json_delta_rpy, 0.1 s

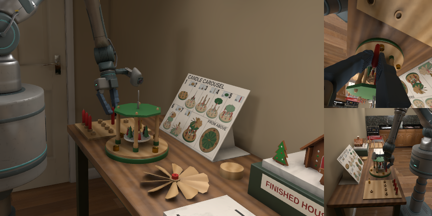R 480 11 113, -3 -38 -92, 100 -9 0, 13. Base. Camera -234 -1080 481, 64 72 -25, 75 -66 5

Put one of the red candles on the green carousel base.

{"arm": {"position": {"x": 5.0, "y": -8.9, "z": -0.5}, "rotation": {"roll": 0.2, "pitch": 0.1, "yaw": 0.0}, "grip": 0.10}}
